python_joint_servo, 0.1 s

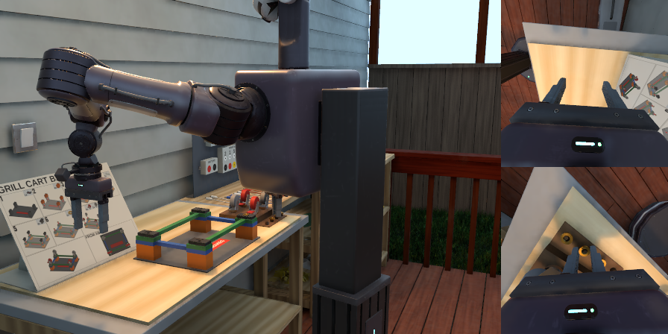R joints 83 52 -123 45 -58 23 32, 512 -555 36, 0 0 -100, -85 52 0, 21. L joints 122 59 -130 111 -73 11 61, 444 301 196, 0 0 -100, 97 22 0, 70. Torso joints 799. Base. Camera -647 1011 564, 63 -76 -18, -77 -63 0
right.servo_j([1.455, 0.916, -2.139, 0.789, -1.016, 0.395, 0.555])
right.gripper.move(0.021)
left.servo_j([2.122, 1.024, -2.265, 1.934, -1.272, 0.185, 1.066])
left.gripper.move(0.070)
torso.move(0.799)
base.move(0.000, 0.000, 0.000)

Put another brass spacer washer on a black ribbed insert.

right.servo_j([1.472, 0.927, -2.138, 0.807, -1.029, 0.387, 0.553])
right.gripper.move(0.017)
